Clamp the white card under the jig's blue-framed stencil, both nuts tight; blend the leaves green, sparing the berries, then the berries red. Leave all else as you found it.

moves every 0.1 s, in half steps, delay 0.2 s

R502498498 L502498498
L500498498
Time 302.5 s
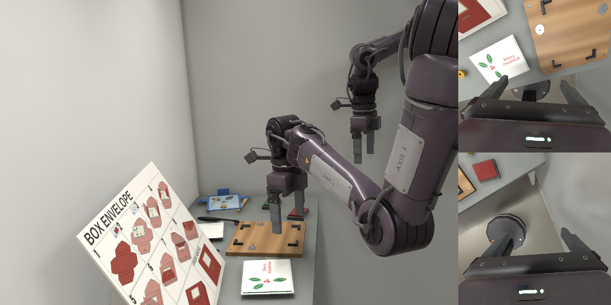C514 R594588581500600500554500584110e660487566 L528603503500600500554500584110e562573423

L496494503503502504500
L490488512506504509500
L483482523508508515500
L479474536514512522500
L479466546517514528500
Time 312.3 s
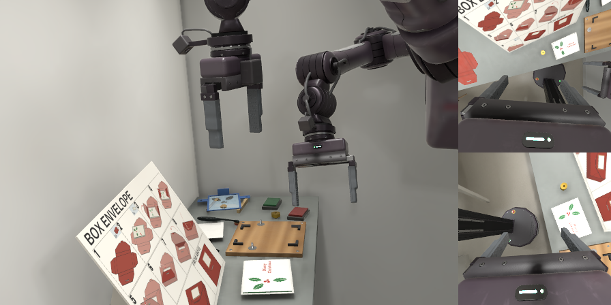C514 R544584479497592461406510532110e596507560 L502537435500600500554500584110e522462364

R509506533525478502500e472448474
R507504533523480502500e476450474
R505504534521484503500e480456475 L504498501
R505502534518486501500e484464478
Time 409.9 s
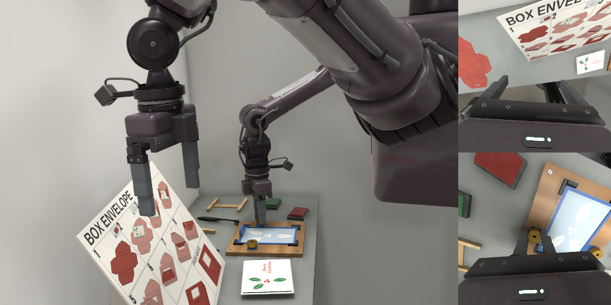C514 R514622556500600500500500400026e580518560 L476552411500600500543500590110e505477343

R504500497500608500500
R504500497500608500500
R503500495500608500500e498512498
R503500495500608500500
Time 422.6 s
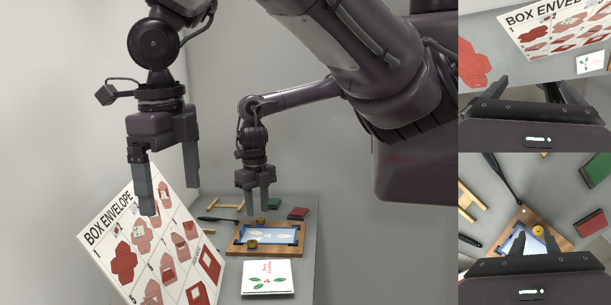C514 R511614555499600501582501558038e583527560 L477552411500600500543500590110e505477343

R382498448510458511500
R384496447508458513500
R386496447508458513500
R386498447506458513500
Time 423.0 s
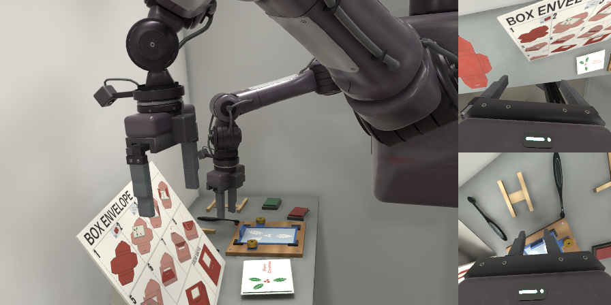C514 R487611545491599506557500582038e564523553 L476552411500600500543500590110e505477343

R389502449504460514500
R406522458504468512500
R432544468504476510500
R467544483501486506500
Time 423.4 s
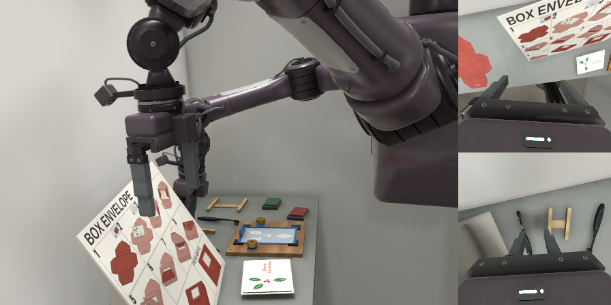C514 R462611533480598506529500596038e547524539 L476552411500600500543500590110e505477343

R493530497
R507518503
R506510501
R504504501
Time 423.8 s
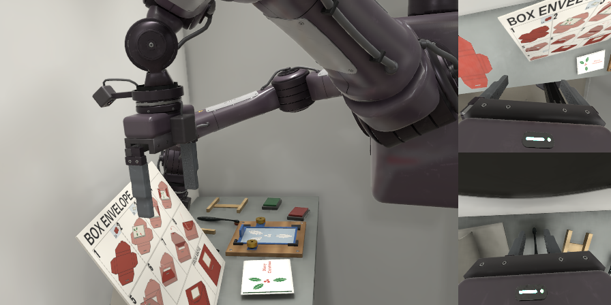C514 R452620528476597505517500599038e540529530 L476552411500600500543500590110e505477343

R504502499
hold
R504500499
hold
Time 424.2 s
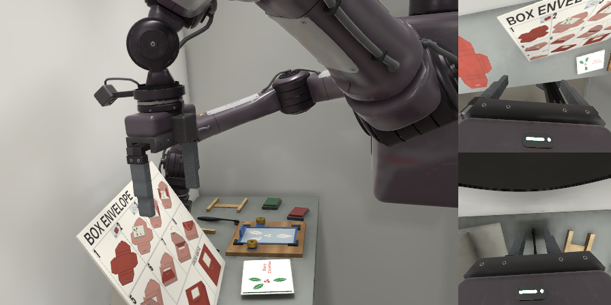C514 R452621529475597505517500598038e540529530 L476552411500600500543500590110e505477343

hold
hold
hold
R504498501
R507498503
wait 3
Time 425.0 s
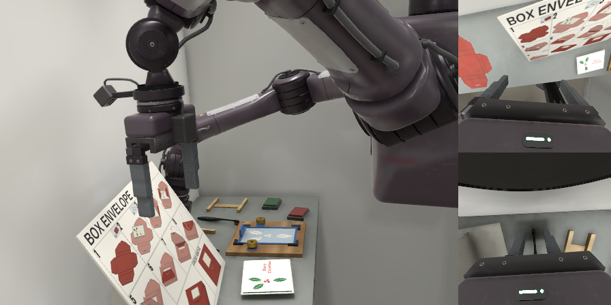C514 R452621529476597505517500598038e540530530 L476552411500600500543500590110e505477343

R504506497
R503514495500502500500
R504516497
R504514499
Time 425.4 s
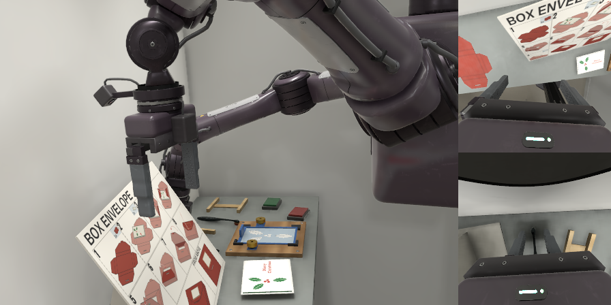C514 R452622529476597505518500598038e540530530 L476552411500600500543500590110e505477343

R504508501
R504502501
hold
hold
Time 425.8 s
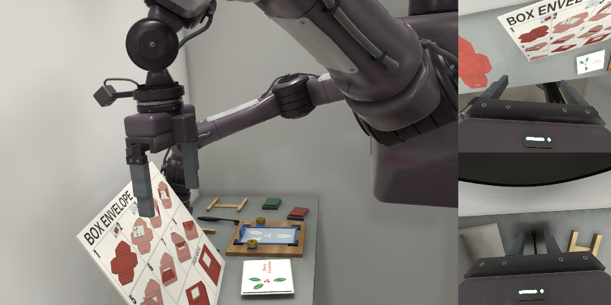C514 R452625528476597505518500598038e540532528 L476552411500600500543500590110e505477343

R504498499500500500462
hold
hold
hold
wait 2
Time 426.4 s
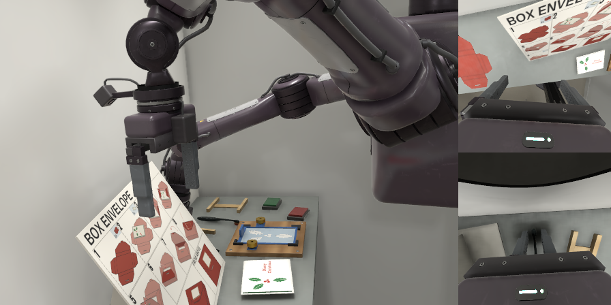C514 R452625528476597505518500598012e539532528 L476552411500600500543500590110e505477343

hold
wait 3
R504482501
R507464503
R516440512
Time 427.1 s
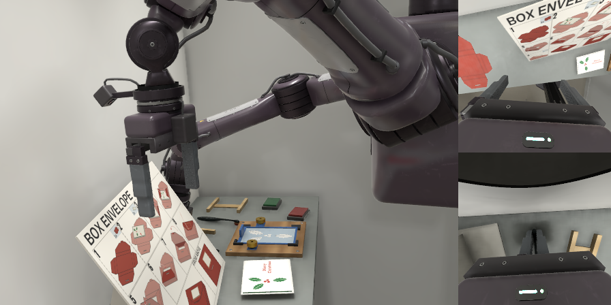C514 R452625528476597505518500598009e539532528 L476552411500600500543500590110e505477343

R532424525
R561444551498500498500e550466563
R587476573e568480572
R596494584498502498500e582490570
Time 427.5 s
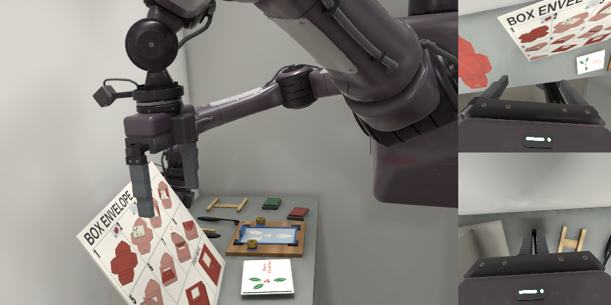C514 R455613531475597505518499598009e544526536 L476552411500600500543500590110e505477343

R597500586500502498500
R594502584
R594500582499502496500
R596498582
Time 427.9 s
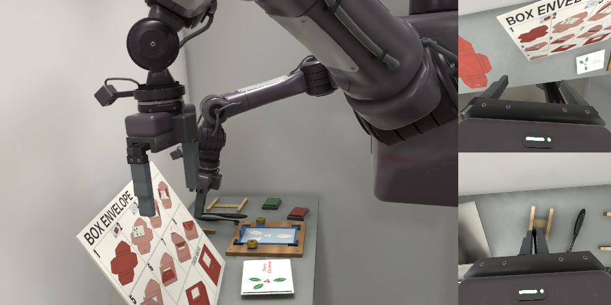C514 R474610549476597504519500598009e562522552 L477552411500600500543500590110e505477343

R594500582e575490527
R594500582500500498500
R594498582
R594500582500502498500
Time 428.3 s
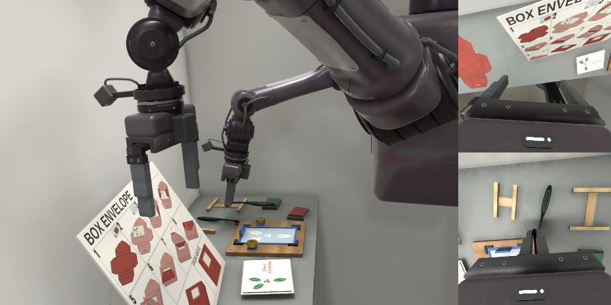C514 R497610570478598504520500598009e586520561 L476552411500600500543500590110e505476343

R592502581500502498500
R585510574500502498500
R573518561
R544520536500500498500
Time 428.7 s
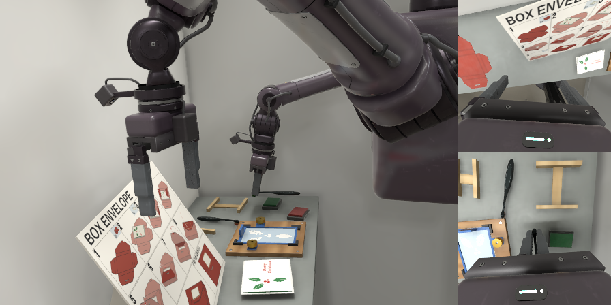C514 R518611588480598504521500598009e600520563 L477552411500600500543500590110e505477343

R518520511
R502514500
R500508498
hold
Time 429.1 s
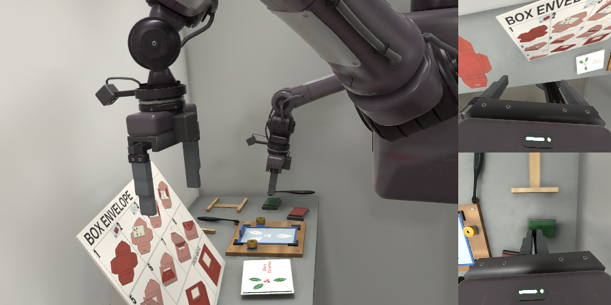C514 R526616595481598504521501598009e602521563 L477552411500600500543500590110e505476343

R502500498
hold
hold
hold
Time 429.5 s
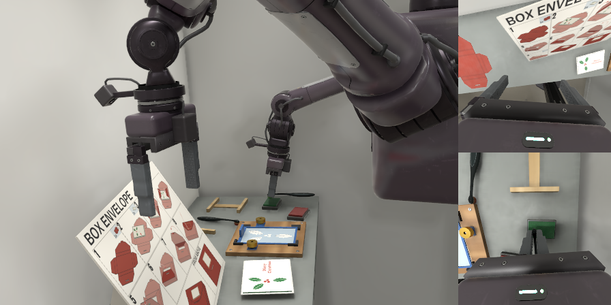C514 R526617595481598504521500598009e602522563 L477552411500600500543500590110e505476343

hold
R501498496
R499498494
hold
R499496496
hold
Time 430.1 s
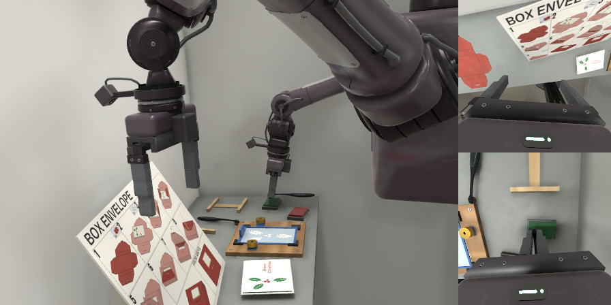C514 R525617595481598504521500598009e602522563 L477552411500600500543500590110e505476343

hold
R505510503
R507520509
R506520509
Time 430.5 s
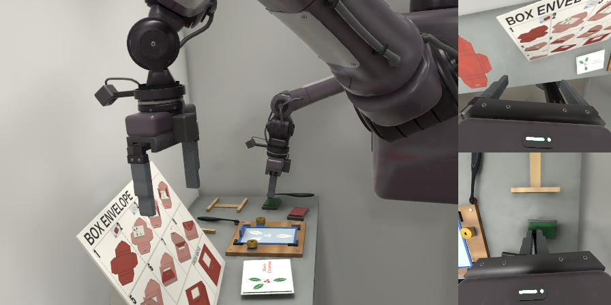C514 R525618595481598504521500598009e601522563 L477552411500600500543500590110e505476343

R505512507
R505504507
R508502511
R508502511502500500500
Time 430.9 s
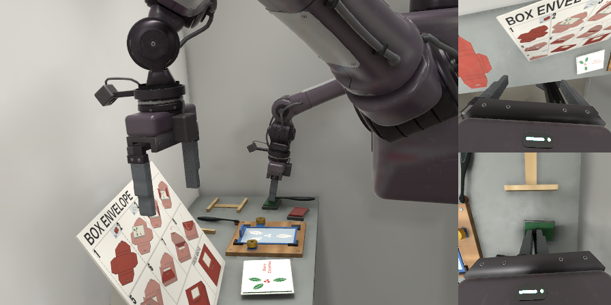C514 R526621597480598504521500598009e601523563 L477552411500600500543500590110e505476343

R506502511
R506502511
R506502509
R505502505
